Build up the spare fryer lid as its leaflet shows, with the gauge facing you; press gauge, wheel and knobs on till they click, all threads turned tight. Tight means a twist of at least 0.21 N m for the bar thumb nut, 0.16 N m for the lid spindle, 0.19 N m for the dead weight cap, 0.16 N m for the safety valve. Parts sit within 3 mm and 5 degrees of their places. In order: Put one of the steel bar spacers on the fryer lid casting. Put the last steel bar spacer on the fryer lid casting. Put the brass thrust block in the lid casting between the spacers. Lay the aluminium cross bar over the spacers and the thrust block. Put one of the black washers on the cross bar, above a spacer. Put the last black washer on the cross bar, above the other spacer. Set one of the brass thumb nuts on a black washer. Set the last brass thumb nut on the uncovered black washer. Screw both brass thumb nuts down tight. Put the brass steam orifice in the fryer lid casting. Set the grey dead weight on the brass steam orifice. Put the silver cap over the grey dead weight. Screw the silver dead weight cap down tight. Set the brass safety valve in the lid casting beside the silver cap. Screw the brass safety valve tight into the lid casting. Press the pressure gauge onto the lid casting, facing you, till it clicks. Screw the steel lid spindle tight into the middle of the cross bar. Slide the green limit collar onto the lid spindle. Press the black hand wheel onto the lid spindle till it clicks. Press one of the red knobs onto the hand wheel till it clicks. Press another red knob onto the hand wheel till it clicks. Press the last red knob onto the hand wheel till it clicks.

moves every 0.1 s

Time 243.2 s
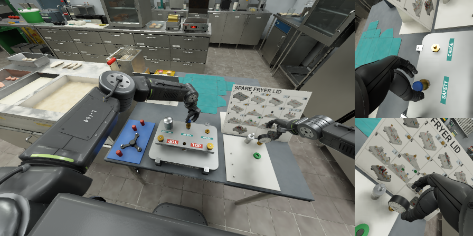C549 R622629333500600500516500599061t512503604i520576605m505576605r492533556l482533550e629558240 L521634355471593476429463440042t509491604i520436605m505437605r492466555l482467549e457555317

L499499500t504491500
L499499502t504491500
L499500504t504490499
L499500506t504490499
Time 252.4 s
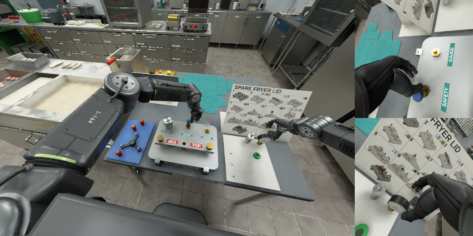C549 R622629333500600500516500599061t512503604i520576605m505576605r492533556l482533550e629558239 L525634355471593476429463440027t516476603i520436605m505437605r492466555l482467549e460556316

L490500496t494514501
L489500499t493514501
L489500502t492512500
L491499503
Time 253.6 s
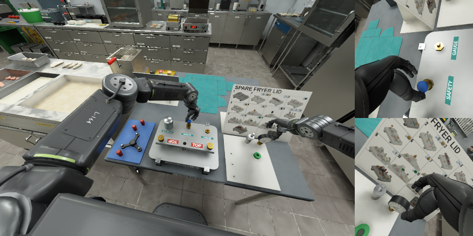C549 R623628333500600500516500599061t512503604i520576605m505576605r492533556l482533550e630558240 L521634358471593476429462440044t511493605i520436605m505437605r492466555l482467549e459557317

L509499500t504485499
L509499498t506483499e511500499
L509499496t509482499
L509499493t512482499
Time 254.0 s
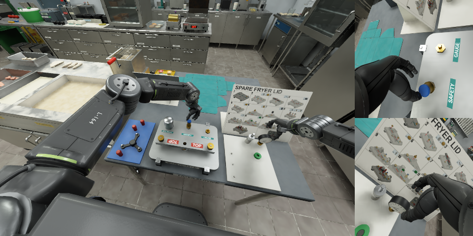C549 R623628333500600500516500599061t512503604i520576605m505576605r492533556l482533550e630558239 L523634359471593476429463441039t504488604i520436605m505437605r492466555l482467549e462557316

L508499490t514485499
L505500488t516492499
L501500488t514500500
L496499492t502508501
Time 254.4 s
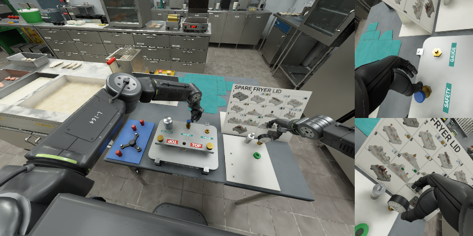C549 R622629333500600500516500599061t512503604i520576605m505576605r492533556l482533550e629558239 L525634356471593476429463440024t519473602i520436605m505437605r492466555l482467549e461556316

L494500494t495511502
L493500495t493510502
L493500497t494508501
L491499498t493507500
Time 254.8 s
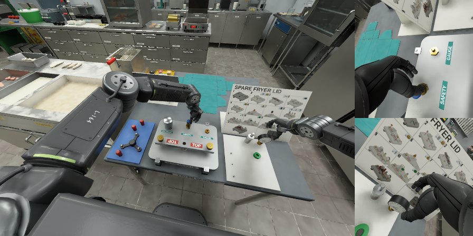C549 R622629333500600500516500599061t512503604i520576605m505576605r492533556l482533550e629558240 L524635354471593476429463440031t518480604i520436605m505437605r491466555l482467549e459555317

L491499501t492506500
L490499503t492505500
L492499505t492502500
L494499506t494499500
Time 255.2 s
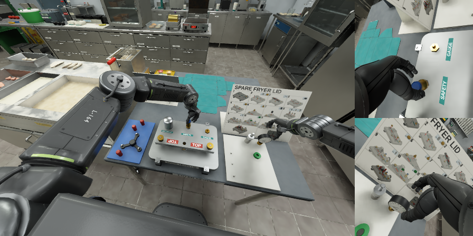C549 R622628333500600500516500599061t512503604i520576605m505576605r492533556l482533550e629558240 L521635355471593476429463440041t511490605i520436605m505437605r492466555l482467549e457555317

L497499506t497497500
L499499506t499495500
L501499505t501495500
L503499504t502494500
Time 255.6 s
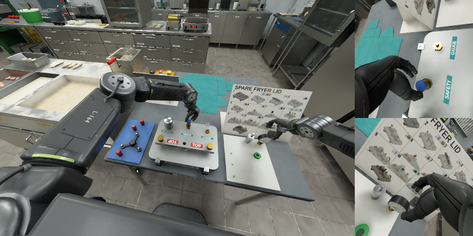C549 R622628333500600500516500599061t512503604i520576605m505576605r492533556l482533550e629558240 L521634357471593476429463440040t507489605i520436605m505437605r492466555l482467549e458556317

L504500503t504494499
L506500502t505493499
L508499500t506492499
L509499498t507491500
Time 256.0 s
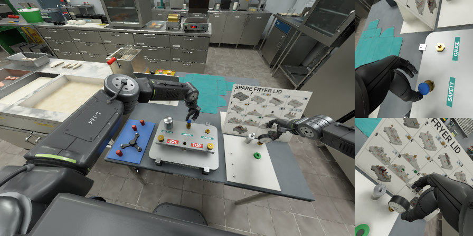C549 R623628333500600500516500599061t512503604i520576605m505576605r492533556l482533550e630558240 L522635359471593476429462440041t507490604i520436605m505437605r492466555l482467549e460558316

L509499496t509489500
L508499493t512489500
L507499491t514490500
L505499489t517492500
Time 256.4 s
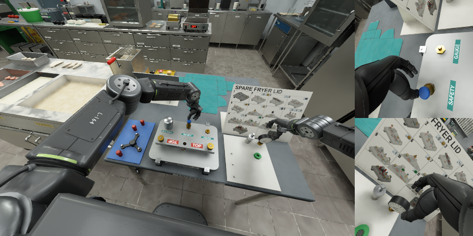C549 R623628332500600500516500599061t512503604i520576605m505576605r492533556l482533550e630558239 L524634358471593476429463441032t503481603i520436605m505437605r492466555l482467549e462557316

L503500487t519497501
L499499499500500500500t521500501
Lt519507502
Lt506508501
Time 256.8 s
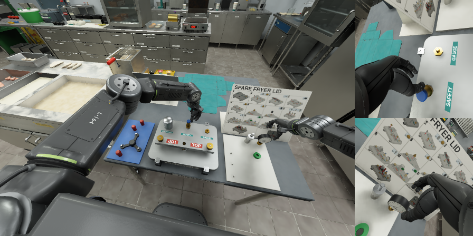C549 R622628333500600500516500599061t512503604i520576605m505576605r492533556l482533550e629558239 L524634358471593477429462441028t523477603i520436605m505437605r492466555l482467549e461558316

Lt496507501
Lt493508501
Lt491509501
L500499498t489512501i500497500m500497500
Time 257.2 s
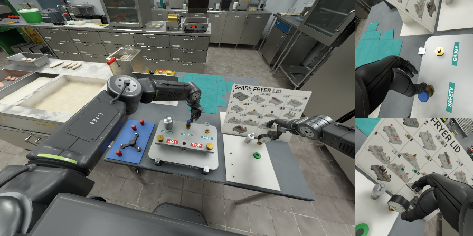C549 R622629333500600500516500599061t512503604i520576605m505576605r492533556l482533550e629558240 L524634358471593476429462441031t524480603i520436605m505437605r492466555l482467549e461558316

L509496497t487518501i500493500m500493500
L514492495501500499500t485519500i500494500
L506485493503499497500t484518499
L491482491506498494500t487514498
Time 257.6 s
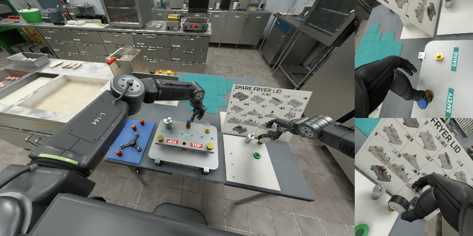C549 R622629333500600500516500599061t512503604i520576605m505576605r492533556l482533550e629558239 L528632357472593477429464440052t510495604i520430605m505430605r492466555l482467549e463557316

L474482489510496490500t497502499e452472504
L467489487512496487500t505494501e448473502
L471500488511496486500t508492501
L480512490509496488500t506494501
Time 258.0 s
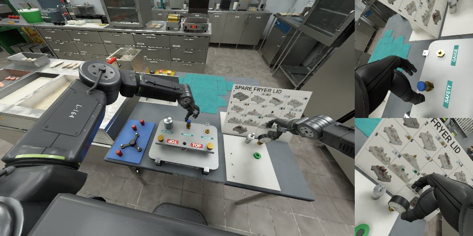C549 R622628333500600500516500599061t512503604i520576605m505576605r492533556l482533550e630558240 L520628354485598490428482433052t510495604i520430605m505430605r492466555l482467549e447548317

L490523493507497490500
L495529496506497492500
L498530497506498493500t500499500
L497526498505498494500
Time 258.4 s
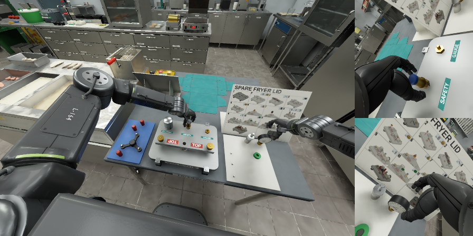C549 R622629333500600500516500599061t512503604i520576605m505576605r492533556l482533550e629558240 L518637353496600497429495429049t513492605i520430605m505430605r492466555l482467549e441554316

L498517498504499496500
hold
hold
hold
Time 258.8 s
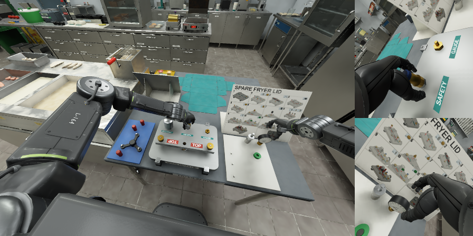C549 R623629333500600500516500599061t512503604i520576605m505576605r492533556l482533550e630558240 L518642353500600501430500429049t513491605i520430605m505430605r492466555l482467549e440559316

hold
L499500499500502500500t500496500i500504500m500504500
L499500499500505500500t500491500i500510500m500509500
L499500499500507500500t500488500i500512500m500512500e505492501
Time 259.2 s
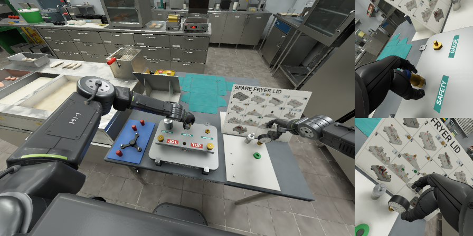C549 R622629333500600500516500599061t512503604i520576605m505576605r492533556l482533550e629558240 L518642353500600501428500431037t513486605i520436605m505436605r492466555l482467549e440559316

L500500499500507500500t500489500i500512500m500512500
L499499499500507500500t500490500i500512500m500512500
L499499499500507500500t500491500i500500499m500502500e501498500
L498500499500507500500t501493498i499504498m500503498
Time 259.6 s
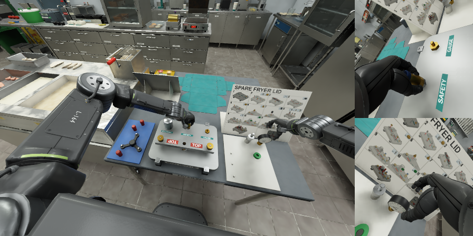C549 R622629333500600500516500599061t512503604i520576605m505576605r492533556l482533550e629558240 L518642353499600501422500438022t513478605i520443605m505443606r492466555l482467549e441557316

L498500498500507500500t502480492i498510496m500510495r500500498l501500498e500502500
L499500499500507500500t503469485i497517494m500517492
L499499499500507500500t503470485i497518494r500500497e500502500
L499499499500507500500t503468485i497520494m499519492l500500498
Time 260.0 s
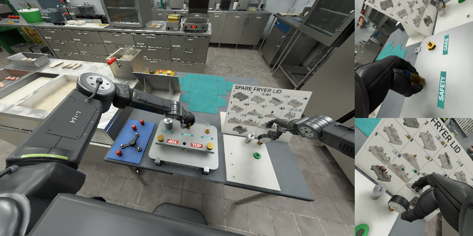C549 R622629333500600500516500599061t512503604i520576605m505576605r492533556l482533550e629558240 L518642353499600501417500444019t514476604i519444605m506444605r492466553l482467547e441557316

L499499499500508500500m499518492r500500498e500504500
L499499499500511500500t501468485i498519493r500500498l500500498e500505500
L498499499500515500500t501467484r500500498l500499498
L498499499500518500500
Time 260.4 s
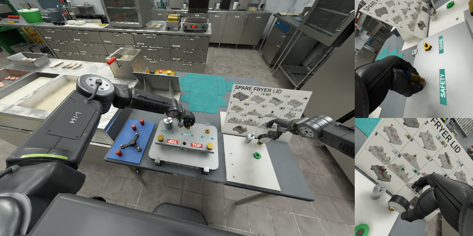C549 R622628333500600500516500599061t512503604i520576605m505576605r492533556l482533550e629558239 L518642353500600501410500457019t515476604i520445605m506445605r492466551l482466545e440558316

L498499498500520500500r500500498l500499498
L498499498500520500500
L498499498500520500500
L498499499500520500500t501467484i498517493r500499498l500499499
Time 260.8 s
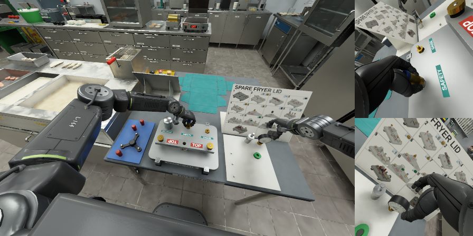C549 R622628333500600500516500599061t512503604i520576605m505576605r492533556l482533550e629558239 L518642353500600501402500479019t514476604i520446605m506445605r492466549l482466543e438564315

L498499499500520500500
L498499498500520500500
L498499498500520500500
L498499498500520500500
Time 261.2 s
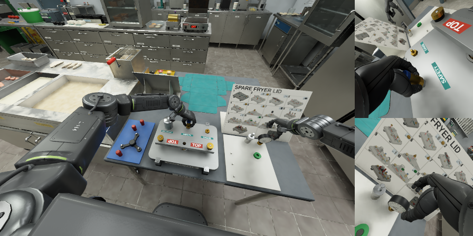C549 R622628333500600500516500599061t512503604i520576605m505576605r492533556l482533550e629558239 L518642353500600500400500501018t513476604i521446605m507444605r492465547l482465543e439571314

L498499498500520500500i497516494r500499499
L498499499500520500500
L498499499500520500500
L499499499500520501500
